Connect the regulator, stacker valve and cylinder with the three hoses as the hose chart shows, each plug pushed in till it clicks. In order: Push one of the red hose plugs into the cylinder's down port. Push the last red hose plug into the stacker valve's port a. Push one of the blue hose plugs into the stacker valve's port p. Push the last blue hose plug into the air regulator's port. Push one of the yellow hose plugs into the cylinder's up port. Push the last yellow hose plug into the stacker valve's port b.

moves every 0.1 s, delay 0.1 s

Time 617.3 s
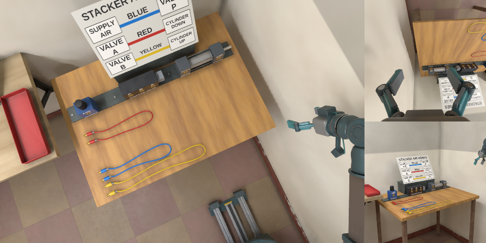C581 R598692283478592532409493459096e612646240

hold
B504500500
B516500500
B531500500
B544500500
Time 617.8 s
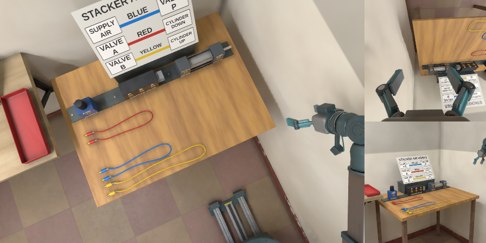C581 R597691286478592532409493459096e611646243

B553500500
B557500500
B557500501
B552500501
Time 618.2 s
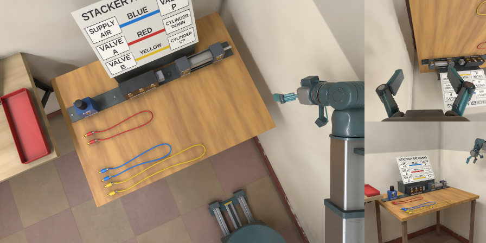C581 R587692308478592532409493459096e602646263

B543500500
B530500500
B515500500
hold
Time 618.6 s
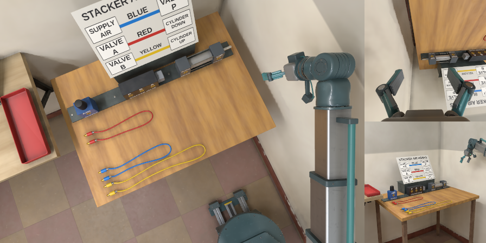C581 R580692324478592531409493458096e594646281

hold
hold
hold
hold
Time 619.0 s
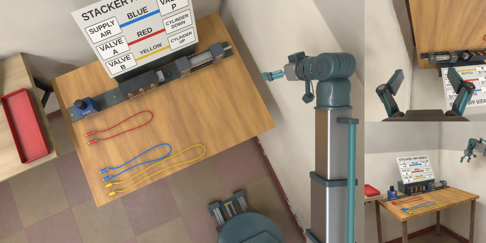C581 R580692323478592532409493458096e594646281

hold
R492503498501495500495
R482506496502489499485
R469509493504480499500
R458512490506472499474
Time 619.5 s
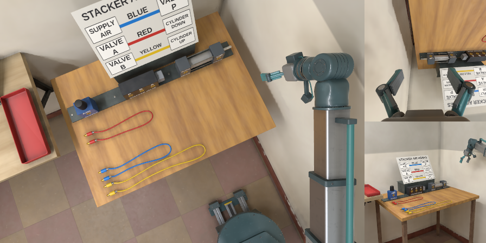C581 R578693323477592531411493454096e592646281

R451515488507466499500
R447516487508463498478
R446516487508461498500
R446517486508461498483
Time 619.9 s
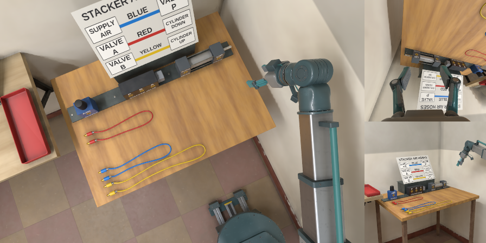C581 R562697320468590528433500425065e584651279

R446517486508461498500
R446517486508461498483
R445517486508461498500
R444517486508461499485
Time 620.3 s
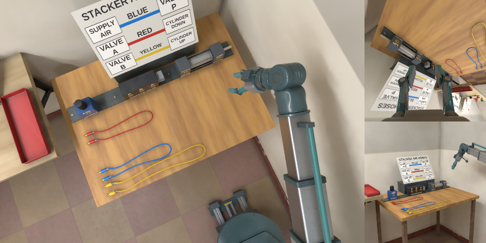C581 R544703315459589520473509404042e572657280

R443518486509461499500
R442518486510461500500
R441518485512462501500
R441518485514462503500
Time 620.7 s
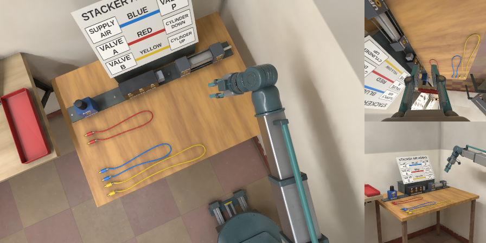C581 R525709310454588509519520404027e558662281

R442517485516463505500
R444517486516464506500
R445518487516464506500
R445517487517464506500
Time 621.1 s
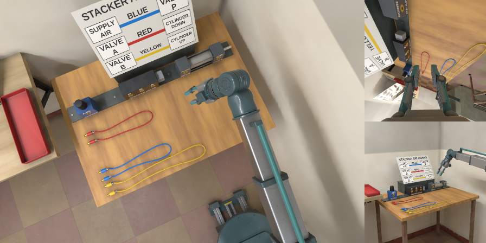C581 R505715306448585503556536425027e543669281

R446517487517464506500
R445517486517464507500
R445516486517464507500
R444517486517464507500
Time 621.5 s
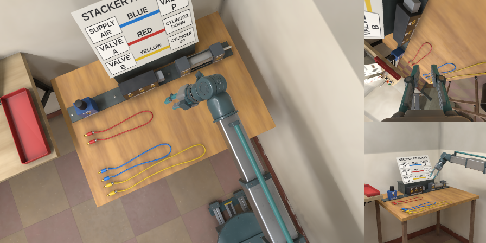C581 R486721301443582496577552463027e529676281

R443518486518465507500
R442518486519465507500
R441518486520466508500
R441518486521467509500
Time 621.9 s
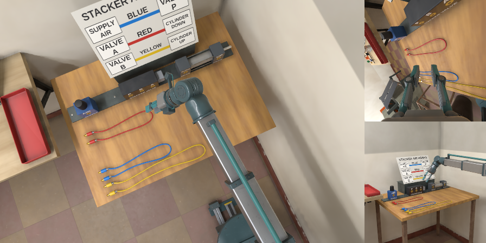C581 R467727297440579488579561508027e513683282

R442518486521468510500
R443517486522469511500
R445518486522469511500
R445517486523469511500
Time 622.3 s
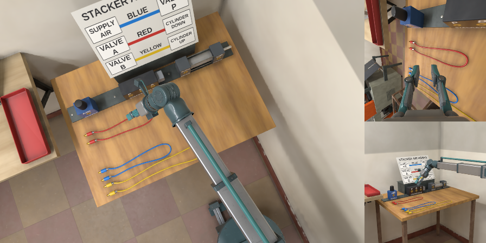C581 R447733292437576483561562550027e497689281

R445517486523469511500
R445517487523469511500
R445518486523469511500
R445518487523469511500
